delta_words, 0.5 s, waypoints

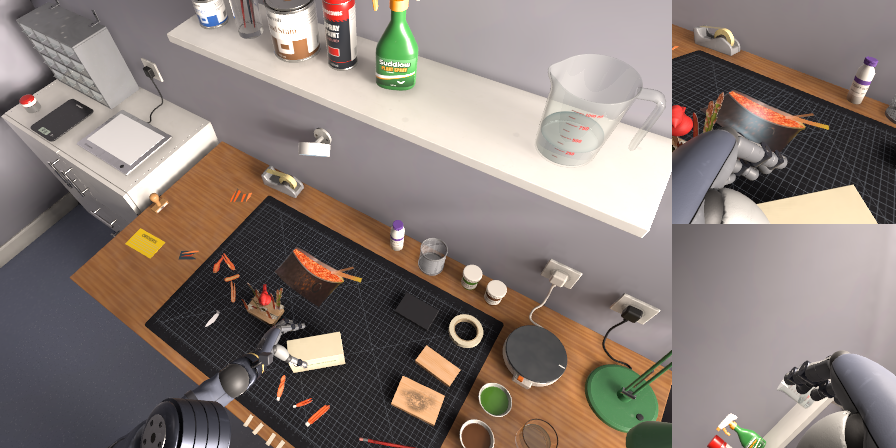R 101 330 -136, -40 -5 92, 91 -16 39, 96, tips 15 -12 123, 21 106 124, 4 106 125, -13 107 122, -28 104 102. L -179 1126 402, 71 69 11, 15 0 -99, 92, tips 15 8 124, 21 -98 127, 4 -101 125, -12 -103 122, -28 -102 104. Camera 1256, -6 82 57, 100 8 0

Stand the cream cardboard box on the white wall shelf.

R right 0 L right 11 down 58 away 2 close 1t500498500i501496498m500502500r500502500l500502501
